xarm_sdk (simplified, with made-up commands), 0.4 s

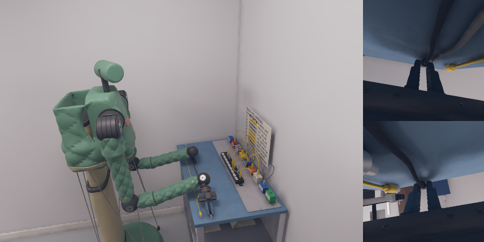R 597 -432 19, 0 -81 -59, 100 1 -1, 13. L 596 255 21, 5 82 -57, -100 7 2, 14. Base. Camera 362 -1459 1135, 9 90 -42, 99 -13 -7
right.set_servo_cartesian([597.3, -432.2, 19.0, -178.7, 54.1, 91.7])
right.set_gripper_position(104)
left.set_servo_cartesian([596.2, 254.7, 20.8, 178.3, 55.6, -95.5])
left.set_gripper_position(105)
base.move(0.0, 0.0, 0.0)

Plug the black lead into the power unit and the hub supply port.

right.set_servo_cartesian([618.8, -378.9, 79.9, -186.9, 58.8, 77.9])
right.set_gripper_position(0)
left.set_servo_cartesian([622.0, 258.5, 83.9, 194.3, 46.4, -78.5])
left.set_gripper_position(0)
